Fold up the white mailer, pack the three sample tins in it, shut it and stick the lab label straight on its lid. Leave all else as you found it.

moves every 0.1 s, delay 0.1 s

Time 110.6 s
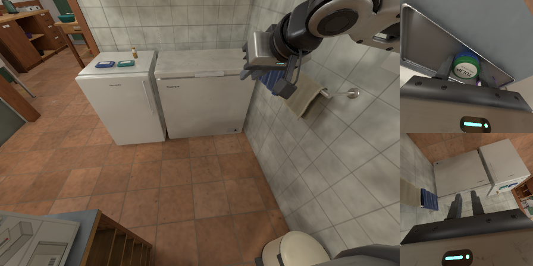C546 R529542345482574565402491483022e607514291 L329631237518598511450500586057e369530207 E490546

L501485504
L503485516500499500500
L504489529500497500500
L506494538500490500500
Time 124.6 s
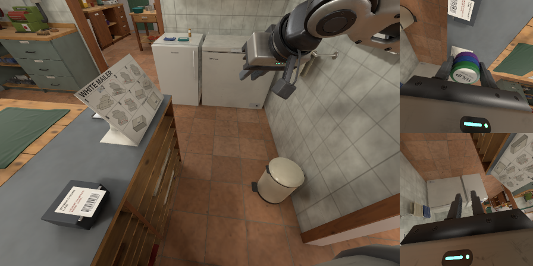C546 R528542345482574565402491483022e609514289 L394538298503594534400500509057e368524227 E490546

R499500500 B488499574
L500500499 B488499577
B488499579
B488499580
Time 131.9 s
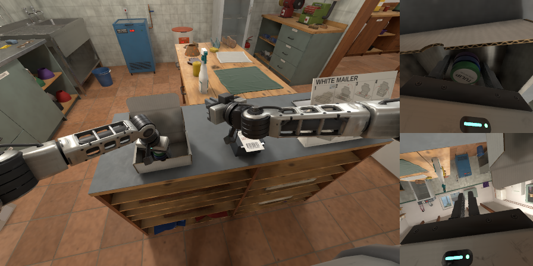C546 R505572362455528585412500453010e598540299 L454631346503598521401500515072e407559282 E490546

L500479500
L500470500
L500466498e492483503
L499460495e489479502
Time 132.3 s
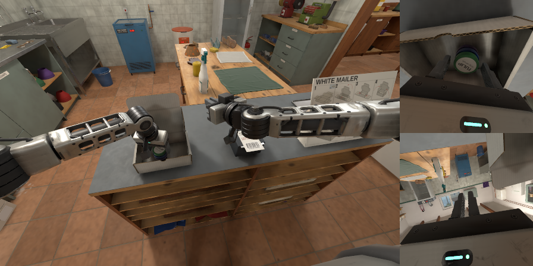C546 R505572362455528585412500453010e598540299 L454621346503598521401500515072e405556282 E490546

L498456491
L496455487501501500500
L493456485503502499503
L488458484505503498500
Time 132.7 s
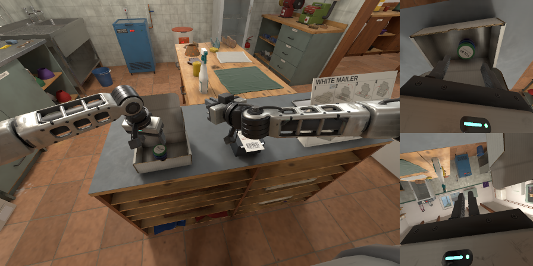C546 R505572362455528585412500453010e598540299 L453602341504597522401500516072e399547281 E490546

L484461485507506498500
L481467490507510499500
R497499500501500500503 L480472495506513501500
R482493499503498502503 L478475499506520503500
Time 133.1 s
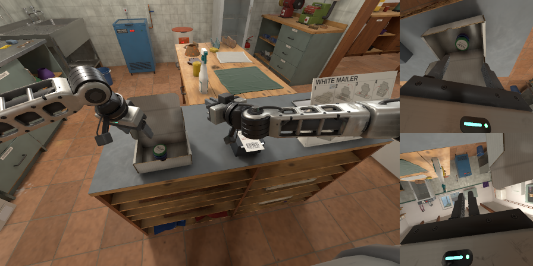C546 R505571362455527585412500453010e598540300 L446586336509595531404500527075e388541273 E490546

R465487499505497503488 L476476500506528504500e482486479
R454484500507496504500 L474478501506533505500e483488478
R449484503507496504500 L474480501507536506500e486490480
R448487509505497503500e456504521 L477483501507537506500
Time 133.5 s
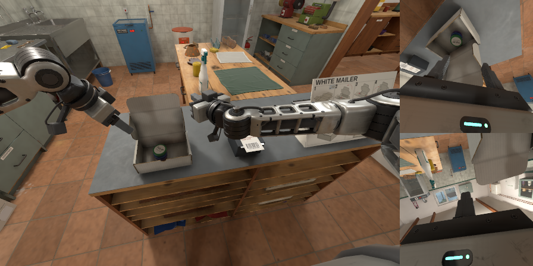C546 R489566362449518584414500448000e589543305 L435576336517592535424490565075e380535264 E490546

R448489515504497502500e454500519 L479485502506535506500
R453491519503497502500e457500514 L482490502505530505500
R463494518502498502500 L486494502504524505500
R480496511 L493497501502514503500
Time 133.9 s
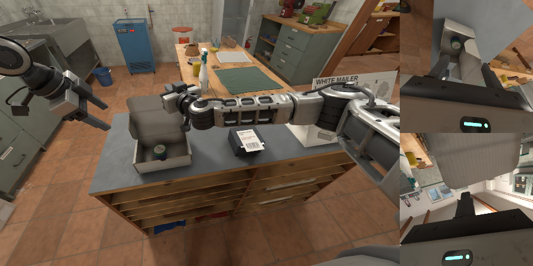C546 R467561369445511583416500445000e570544313 L426570336527591532464479591075e376533258 E490546

R494499504 L498499500
hold
hold
hold
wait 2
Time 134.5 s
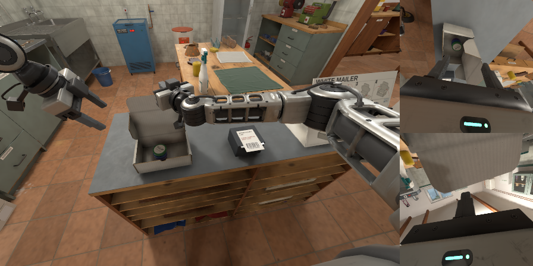C546 R464561370445511583417500445000e565544314 L425569336528591530472477593075e376533258 E490546

L501501500
hold
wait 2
R500506500
R500512499500499500500
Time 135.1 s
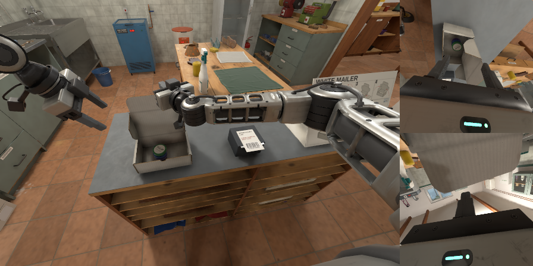C546 R464561370445511583417500445000e565544314 L425569336528591530472477593075e376533258 E490546

R500514499
R501512498
R502508491
R503507483e505503498 L502500502500500501500
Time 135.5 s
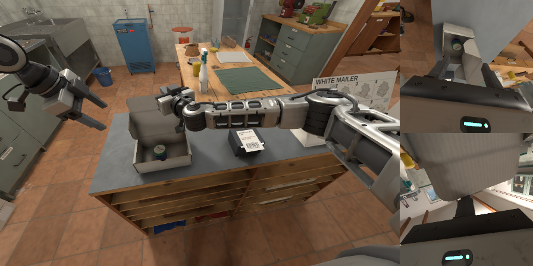C546 R464565370444510582417500444000e565548313 L425569336528591530472477593075e376533258 E490546

R504509479e506503498 L518501511498500504500
R504511478500500500500e506507497 L535502522497500508500
R504513479501499501500e505512495 L545504529496500510500
R504516481502499502500e505515494 L546504530495500511503
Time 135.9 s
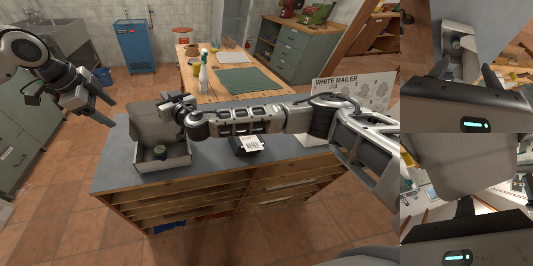C546 R466566362444508583417500444000e567549313 L433570341522593528474478594075e382532267 E490546

R504521484505500503500 L542505528494500510500
R503526487506500504500 L535507525494500507497
R502530492505500504500 L521510519495501504500
R502525495506500504500 L509515513495501501494
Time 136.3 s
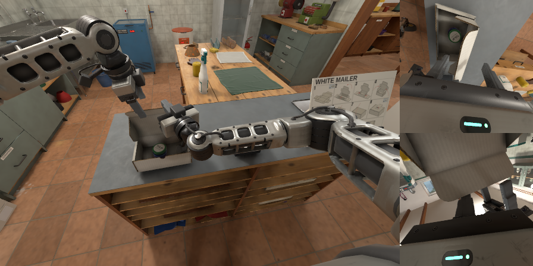C546 R467570354444497583417500444000e569557310 L451571353508598520477483596075e402529287 E490546

R501523495505500503500 L502521508495501500500
R501522496503500502500e496511494 L500525504495501499500
R500514499 L499517502497500499500
R500506501 L499506501
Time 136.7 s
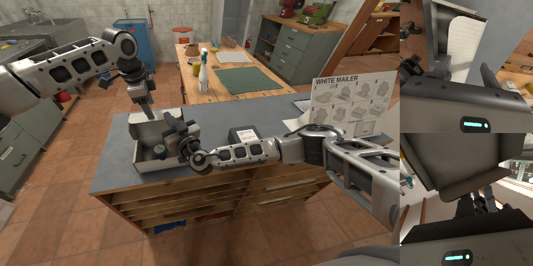C546 R468580352444488582417500444000e567565306 L454580357508599512478490597069e410532291 E490546

hold
hold
hold
hold
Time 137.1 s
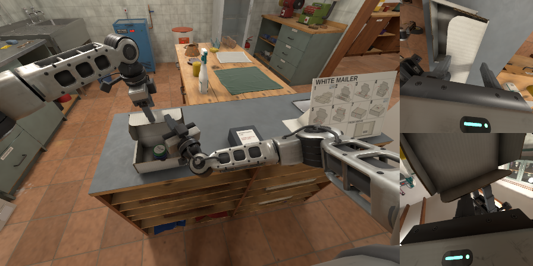C546 R468581352444487582417500444000e567565305 L454582357508599511478491597069e410533291 E490546

hold
L499500501
hold
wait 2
L500504501
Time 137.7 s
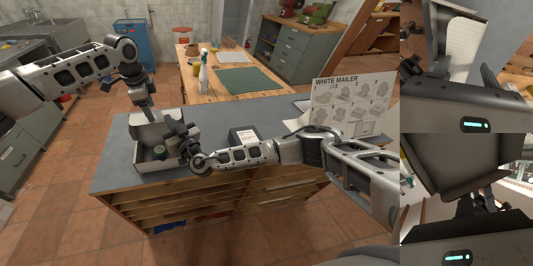C546 R468581352444487582417500444000e567565305 L453582357508599511478491597069e410533291 E490546

R501501499 L499507502
R503500492498500498500 L498508503
R505498484496501497500 L498507503500501500500
R506498480495501496500 L498506502
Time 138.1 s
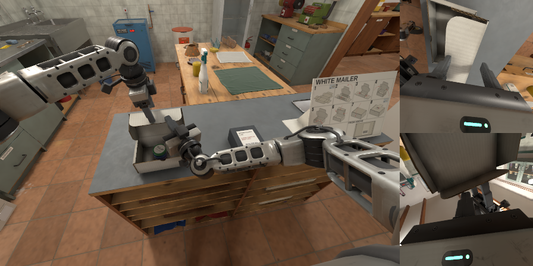C546 R469581349444490582417500444000e568565305 L453584358509599511478491597069e411533291 E490546

R509501479493500496500e511496499
R519508482490500495500e519493498
R529516487487500494500e528492494
R538527492484500494500e537490490
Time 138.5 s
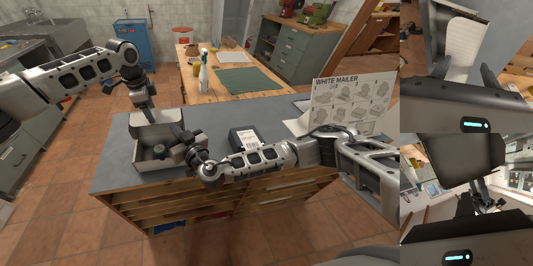C546 R476583340444505583417499444000e574564304 L453584358509599511479491597069e411534291 E490546

R541537498482499494500e538486488
R525542511480498495500e522486495
R506543523480498496500e501490504
R497540522485499497500e491499506
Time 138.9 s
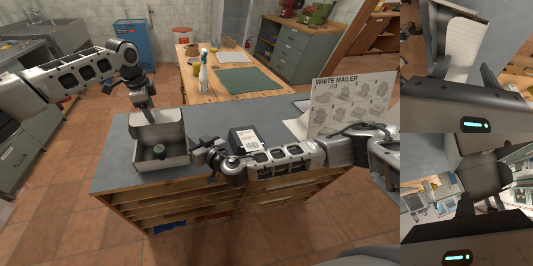C546 R489599342444532576418490444000e587558301 L453584358508599511479491597069e411534291 E490546

R496535514492500498500e489507503
R498528505e491510500
R499520501e495509498
R499514500e497508497
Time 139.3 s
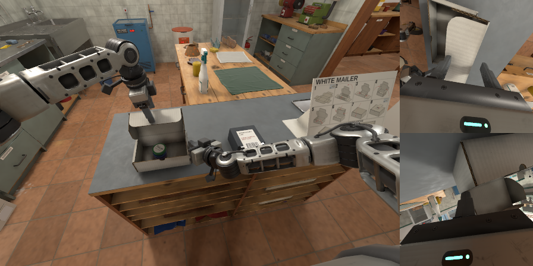C546 R488613347445542572418486445000e584560302 L453584358508599511479491597069e411534291 E490546

R500512500
R501512500
R501512500
hold
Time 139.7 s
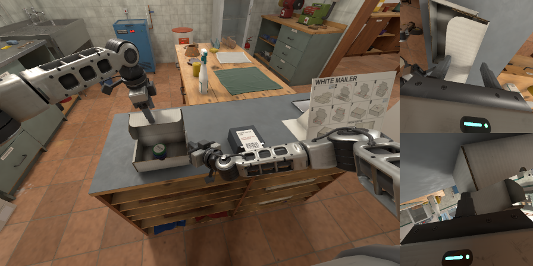C546 R487614348444539573418486445000e583563301 L453584359508599511479491597069e411534291 E490546

hold
L500504500499501500486
L501505498498502500475
L501506496
L501507495500501500494
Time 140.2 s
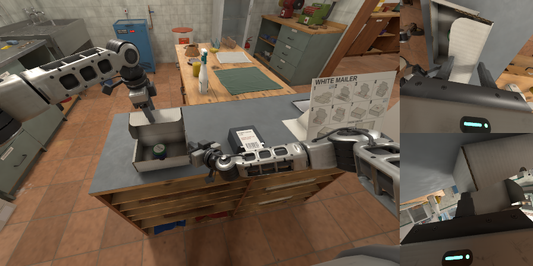C546 R487614348444539573418486445000e583563301 L453585358508599509481493598045e411534291 E490546

L500509495502500500500
L500512495503500500496
L500514495506499501500
L501515494508499502500
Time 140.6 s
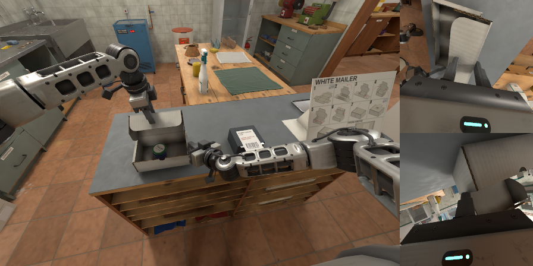C546 R487614348444539573418486445000e583563301 L453587355508599512481490598037e408536290 E490546

L501513491511499502500e482503489
L501512489513498502500
L501512488515498503500
L502513487516498503500
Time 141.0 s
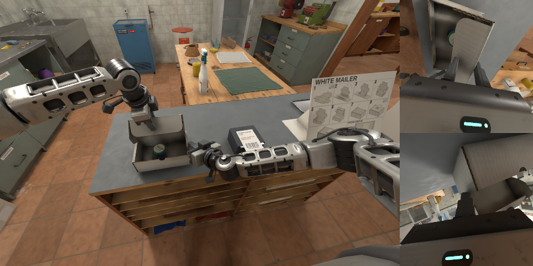C546 R487614348444539573418486445000e583563301 L454591351505596528480473594036e400537285 E490546

L502514487517498503500
L502515489517498503500
L501515490516498503500
L501516491516499503500
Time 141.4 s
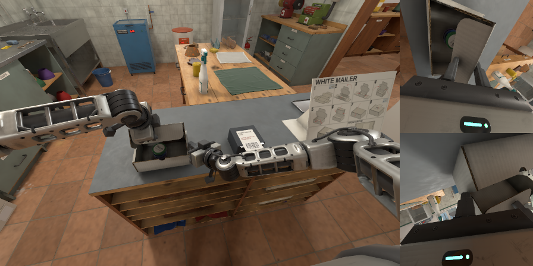C546 R487614348444539573418486445000e583563301 L455595345499585552479449583037e394542280 E490546

L501517491516498503500
L501517492516498502500
L501518494517498502500
L500519494518498503500
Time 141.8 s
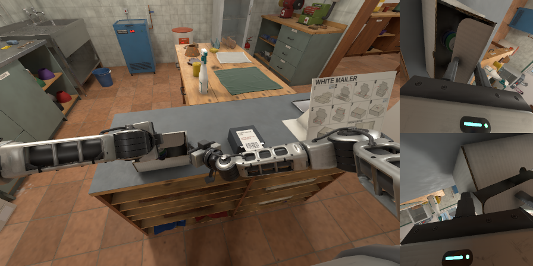C546 R487614348444539573418486445000e583563301 L456601341494569572480429567037e393550276 E490546

L500518495516498503500e507522495
L500516497514498502500e507517497
L500510499509499501500e505512497
hold
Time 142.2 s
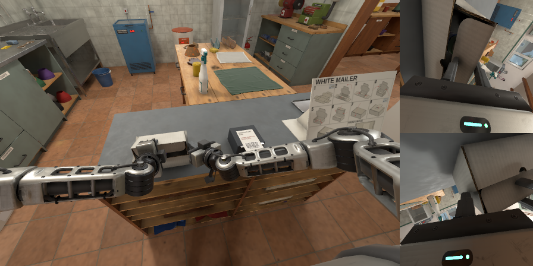C546 R487614348444539573418486445000e583563301 L457607338489549586482414547037e396559274 E490546

hold
hold
L499501501491500498503
L499501499483501497507
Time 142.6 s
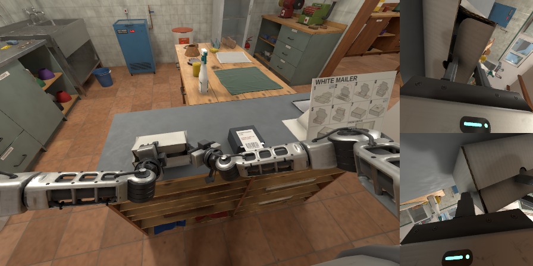C546 R487614348444539573418486445000e583563301 L457608338489547588483412545037e396560273 E490546

L499501498478502496500
L500502497476502496505
L501502496475502495500
L501504495475503495505e498481507
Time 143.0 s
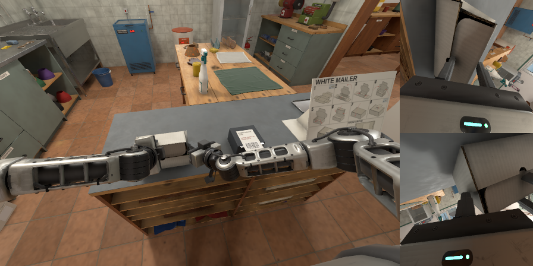C546 R487614348444539573418486445000e583563301 L457608336494571570480430569050e394553275 E490546

L501504494477503495500e500483507
R501510500 L501504494479502496500
R501503500 L502507494481502497500
R501494500498500497500 L502509494484501497503
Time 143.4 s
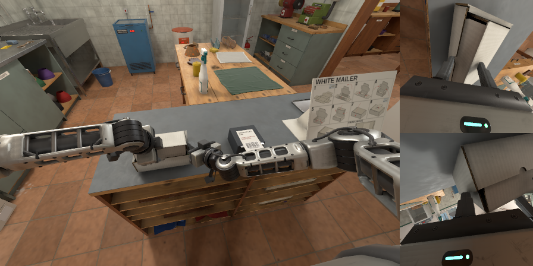C546 R487614348444539573418486445000e583562301 L457608333502591542479459589055e393546277 E490546

R503485499501499496500 L502511495487501497500
R506478498507499494500 L501513495488501497500
R514481494517498488500e508490500 L501513497489501498500
R522486491525496482500e511492497 L501511498489501498500
